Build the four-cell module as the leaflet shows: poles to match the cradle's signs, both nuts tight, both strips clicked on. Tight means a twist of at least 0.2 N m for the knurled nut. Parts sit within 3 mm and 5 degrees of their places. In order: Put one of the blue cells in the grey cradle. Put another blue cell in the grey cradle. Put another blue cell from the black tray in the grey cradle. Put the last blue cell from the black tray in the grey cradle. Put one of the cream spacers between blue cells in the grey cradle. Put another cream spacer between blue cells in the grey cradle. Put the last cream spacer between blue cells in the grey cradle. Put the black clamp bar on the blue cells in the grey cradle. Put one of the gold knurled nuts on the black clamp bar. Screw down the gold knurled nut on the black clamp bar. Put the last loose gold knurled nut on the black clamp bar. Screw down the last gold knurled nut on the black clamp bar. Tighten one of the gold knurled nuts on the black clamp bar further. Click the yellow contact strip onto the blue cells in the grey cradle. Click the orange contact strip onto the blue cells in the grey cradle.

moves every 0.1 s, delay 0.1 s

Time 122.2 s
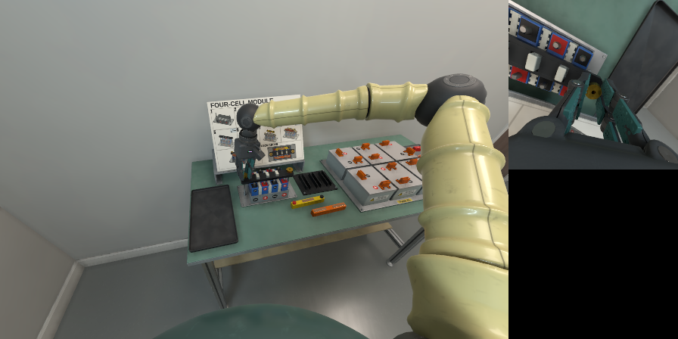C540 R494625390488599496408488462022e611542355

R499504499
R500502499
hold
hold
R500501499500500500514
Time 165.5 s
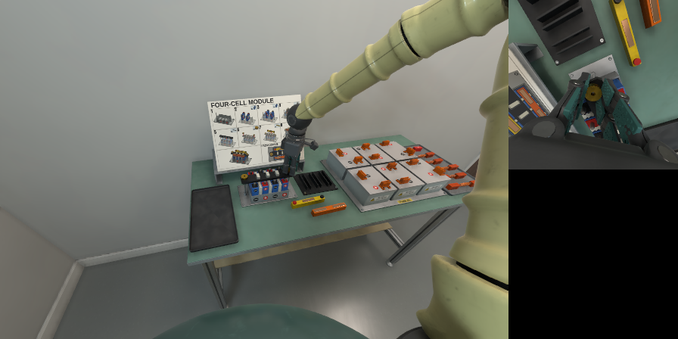C540 R541628401499600500451500413022e593488328

hold
R501499500500504500500e492495499
R501499499500512500500e473487496
R502499499500516499500e465484495
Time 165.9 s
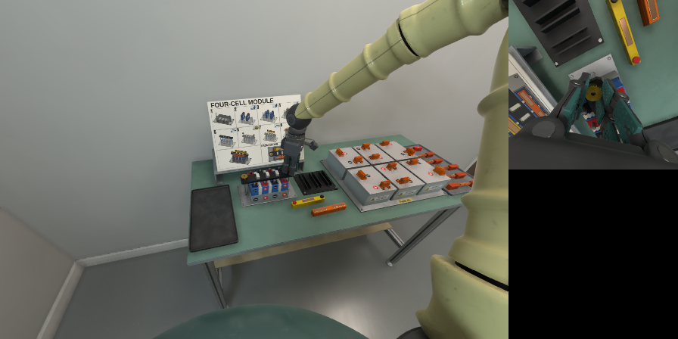C540 R541628400499600500448499415022e591488328

R501499500500511498500
hold
hold
R502499500500502500514
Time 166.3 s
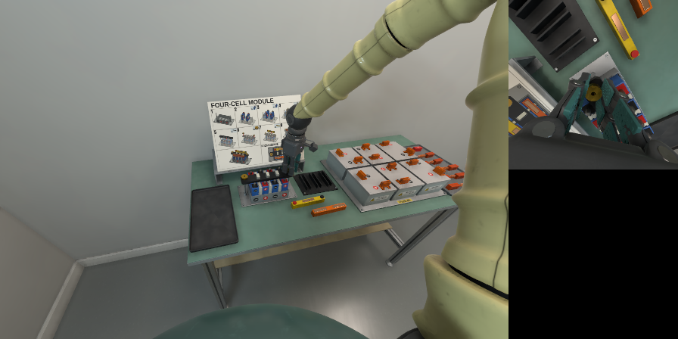C540 R541629401499600500437500422022e582484327

hold
hold
hold
R499496499e494496497
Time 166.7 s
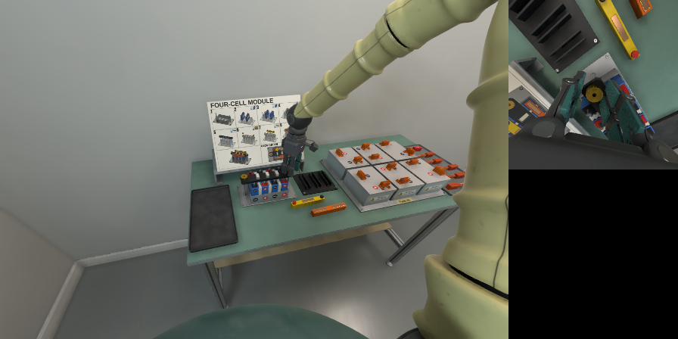C540 R541628401499600500436500423036e582484327

R499487499e489490491
R502478496500496500500e490484483
R509474487500486500500e500482477
R516481479500476500500
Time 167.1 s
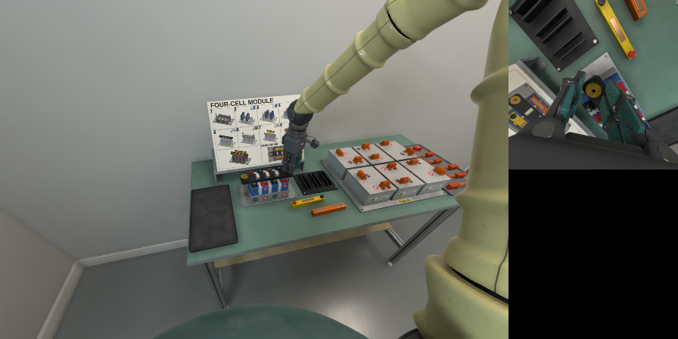C540 R542623400499600500438500422036e579480323

R522497474500469500500
R525512471499465500500e542506489
R524518471499463499500e543510492
R522523472500466499500e537512497
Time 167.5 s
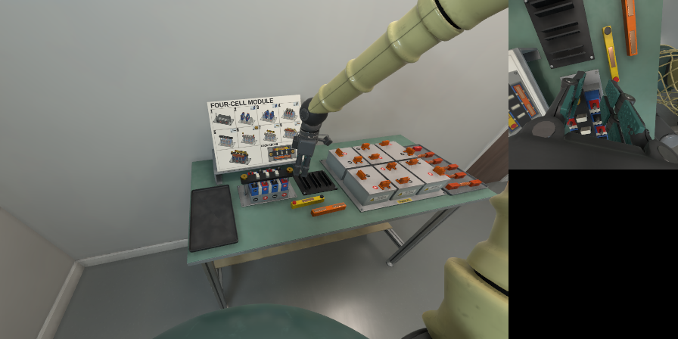C540 R550621389499600500478500403036e592477315

R519532476500471500500e527515505
R513536482500479500500e514516512
R507530491499489499500e503513514
R503519497
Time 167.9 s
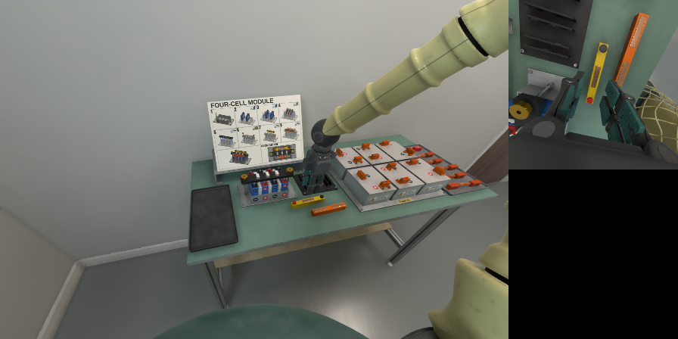C540 R559634379499600500522501402036e604483316

R500508499500500500500
hold
hold
hold
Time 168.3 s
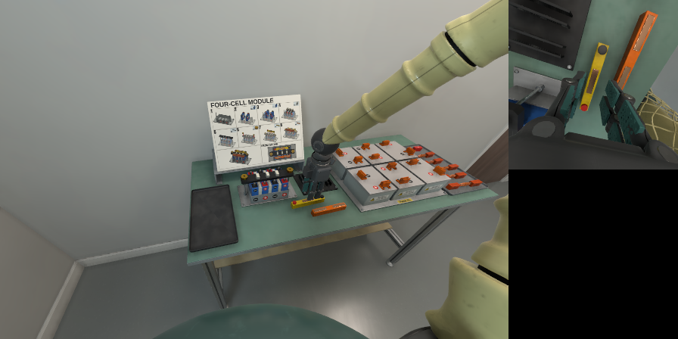C540 R560639378500600500525500403036e604486320

R498507501501500500500
R498515501
R499521500501499501500
R500524500e494511517
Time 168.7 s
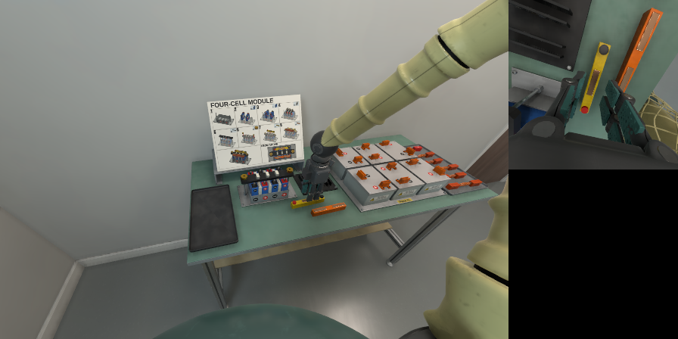C540 R559642378500600501525501403036e602486322

R500520500500500500500e493510515
R499514500e493507510
Re497503505
R500501499
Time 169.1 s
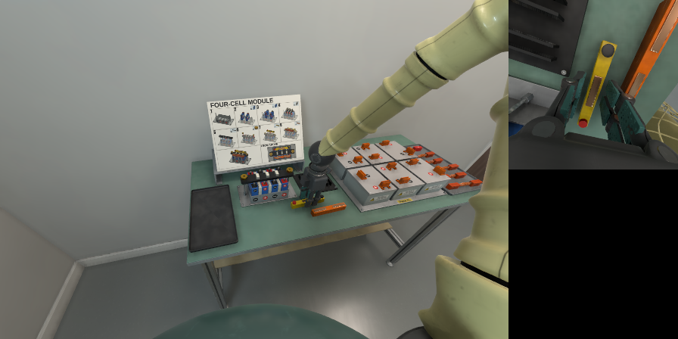C540 R559651378499600501525501403036e599491328

hold
hold
R499499500500500500464
hold
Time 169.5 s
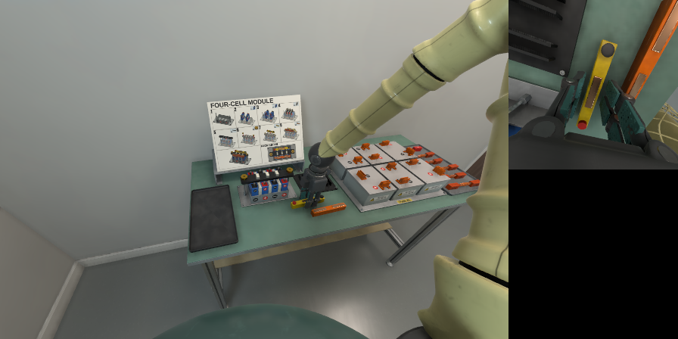C540 R559652378499600501525501403036e598491328

hold
R500500500
R500498500
R500490500
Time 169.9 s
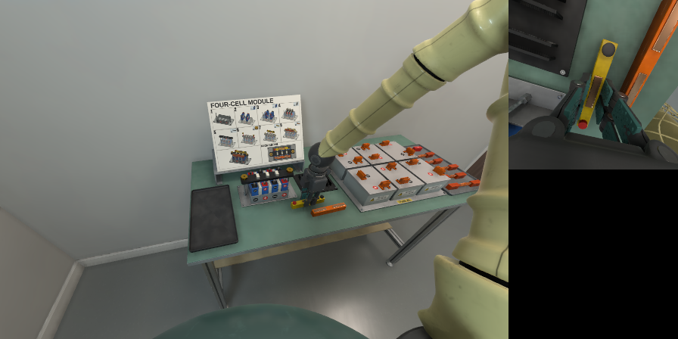C540 R559652378499600501525501403019e598491328

R500479500
R499466500e515486475
R499455500e519484468
R496448502e518482466
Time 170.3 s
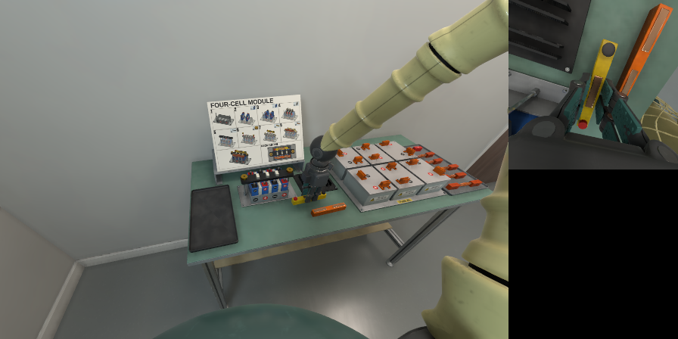C540 R559643378499600501525501403019e602487322

R490446505e511483471
R476454513499501499500e496488486
R462465521e481493503
R454482527499502500500e470499518
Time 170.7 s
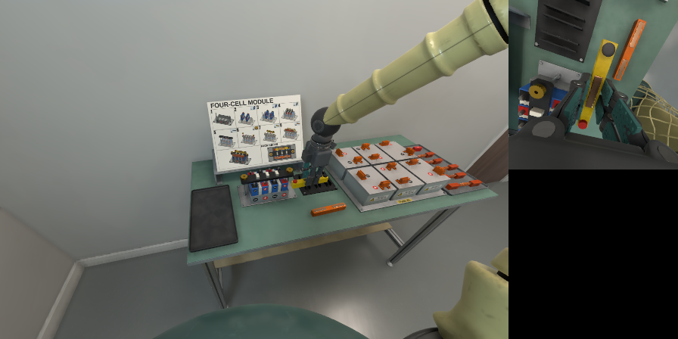C540 R554621381499600501524501403019e605480310

R449494530500502500500e463504528
R447501530e460508531
R448503529500501500500e459510530
R451507527500502501500e462513528
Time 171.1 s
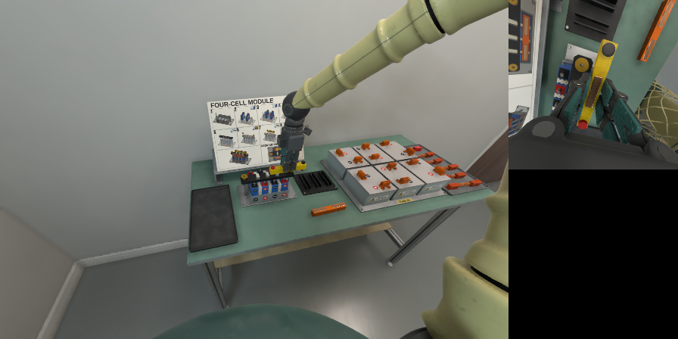C540 R533616393500600500522500403019e590481321

R458511523e466514526
R474515515e477512519
R489516506e489509512
R497511501e496506507
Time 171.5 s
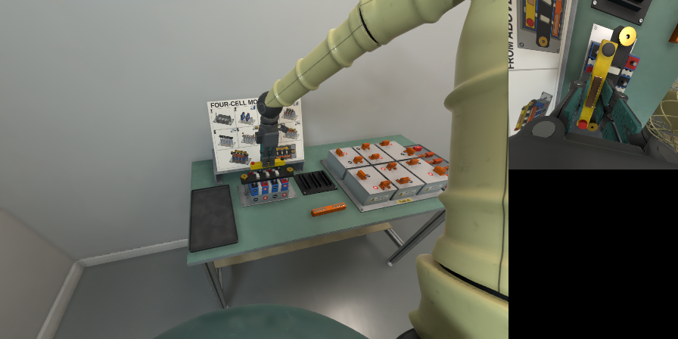C540 R516620403500600499521499402019e576486331

Re499502502
hold
hold
R499503501
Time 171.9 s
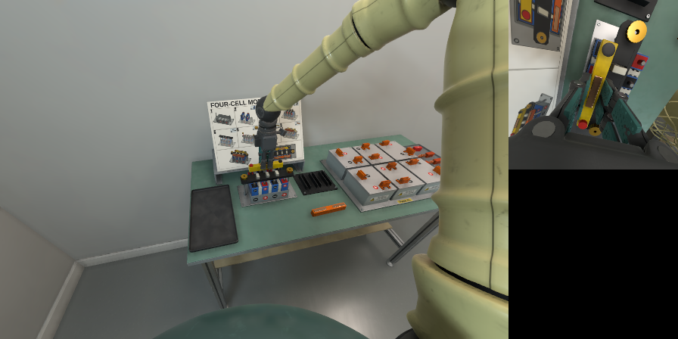C540 R515623403500600500521500402019e575487333

R498506502501500500500
R499509502
R500509500
R501510500
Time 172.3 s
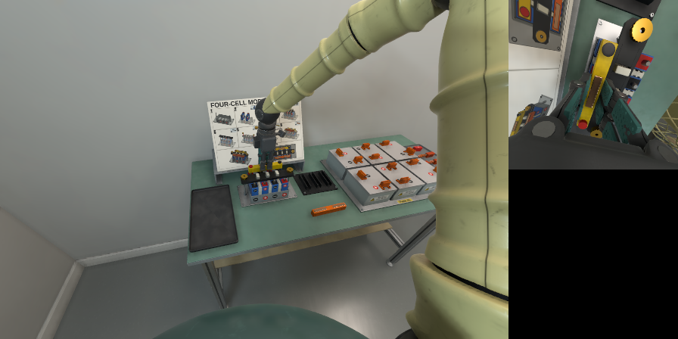C540 R515625404500600501521501402019e573488334

R501510500e500505505
R500506500
hold
hold
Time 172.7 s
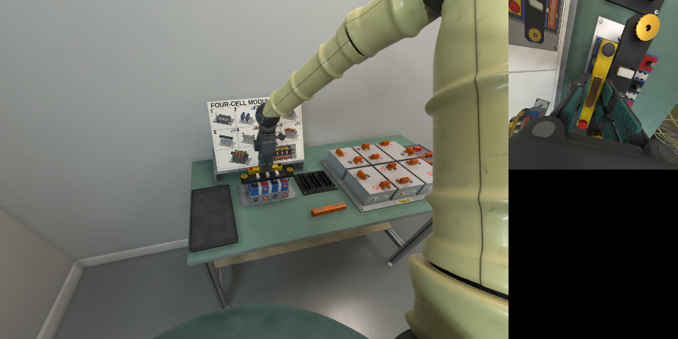C540 R515628404499600501521501402019e573490336

R501501500
R500498500
hold
hold
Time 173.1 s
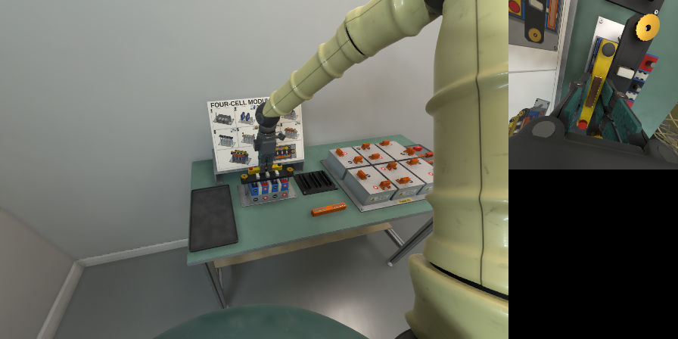C540 R514628404499600501521501402019e573489335

R500499500500500499515
R500500500500500499506
hold
R500499499500500500500
R500489499
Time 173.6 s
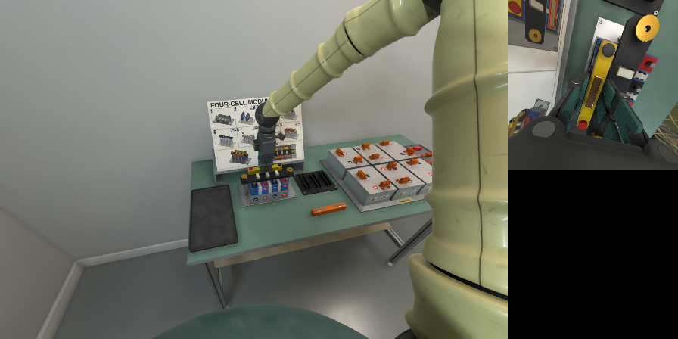C540 R515628404500600501521501402026e572489335

R502479498e509491490
R514472491e520486482
R530473483e530484475
R544486476500499500500e536486473
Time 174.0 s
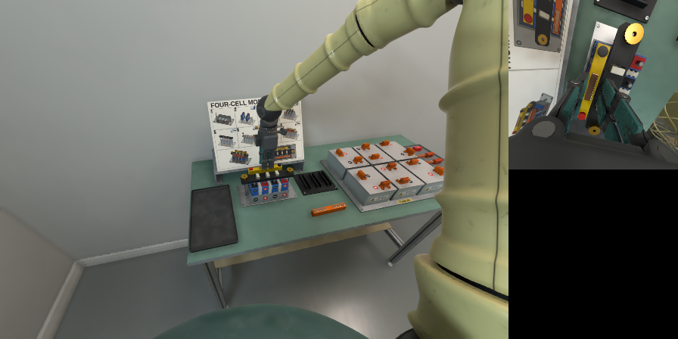C540 R517621402500600501521501402026e577486331

R551502471499499500505e539492476
R554511470e539495477
R555511470499499499500e538496475
R555510469e538497474
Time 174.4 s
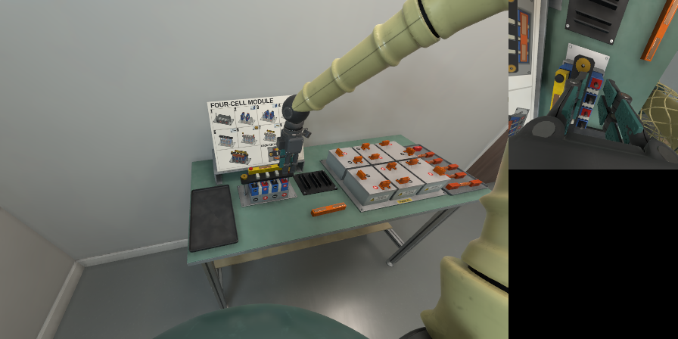C540 R538619391499600501522501402031e594481319

R555510468500499499505e538498473
R555511469e537499472
R553514470499499499500
R544523475
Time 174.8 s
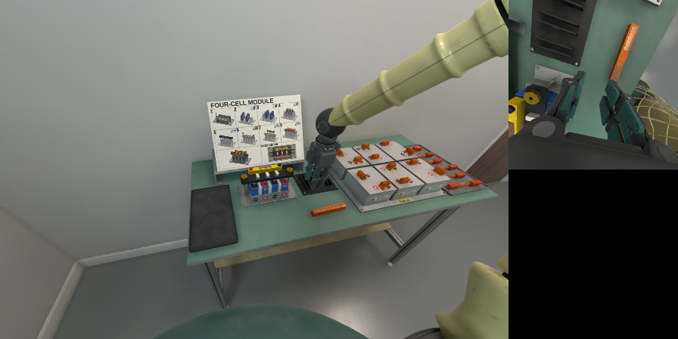C540 R563624377499600501523501403036e612480307

R533532482e513510502
R518532490499500499500e504510511
R507524496
R501512499
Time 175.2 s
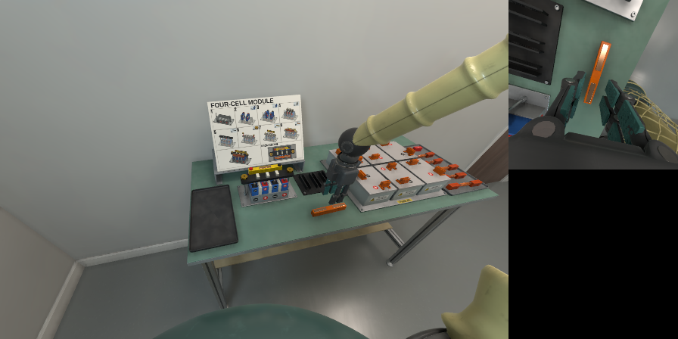C540 R578636369499600500524500403036e619484305

R500503499
hold
R499500500
R499501501
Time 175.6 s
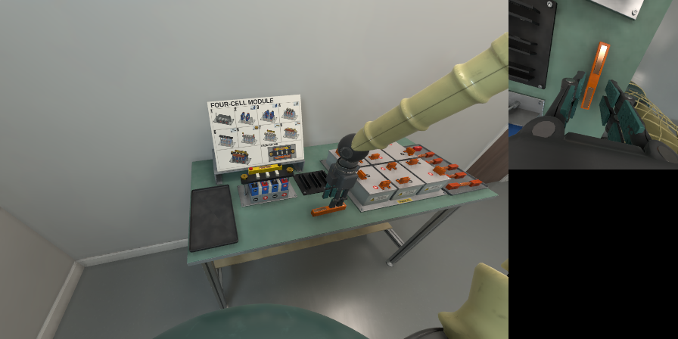C540 R578639368500600500524500403036e617485308

R500507500501499501500
R501514499
R502521499e497509515
R500524500
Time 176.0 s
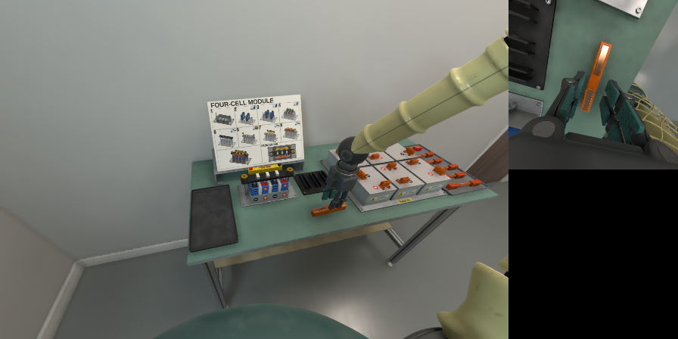C540 R578642368499600501525501403036e617486310

R499520500
R499513500
R499506499
R500502499
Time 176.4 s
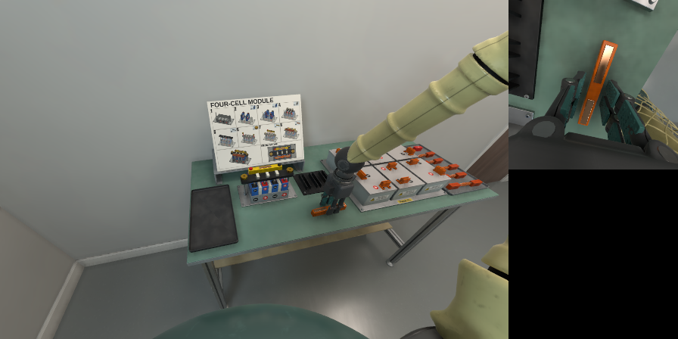C540 R578651368499600501525501403036e614489317

hold
hold
R499493500
R499485500
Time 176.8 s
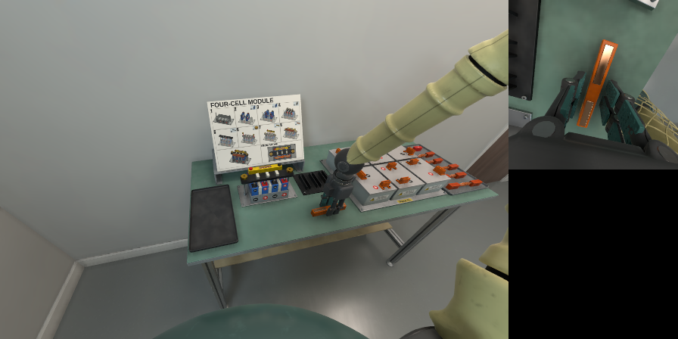C540 R578651368499600501525501403036e613489318

R499478499e512492482
R498475498e512492480
R498479499499500499500e506492484
R498486499
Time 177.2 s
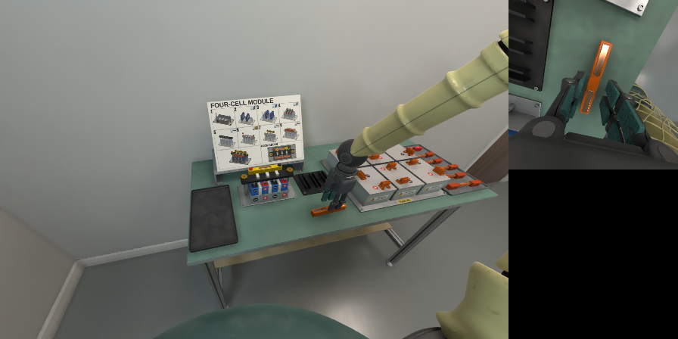C540 R578642368499600501525501403036e617486311

R498493500
R500498499
R501500499
hold
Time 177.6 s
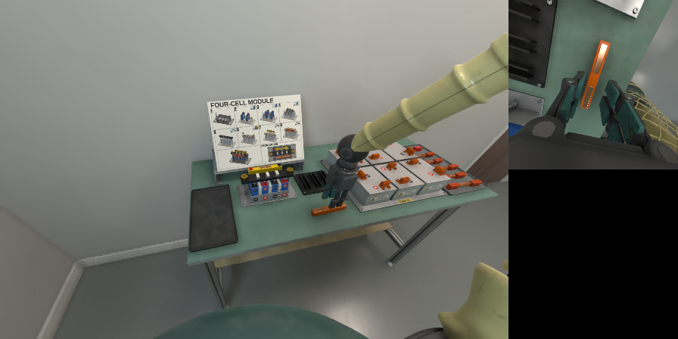C540 R578639368500600500525500403036e617484308

R500501500
R501507501
R502514502500500501500
R502520501
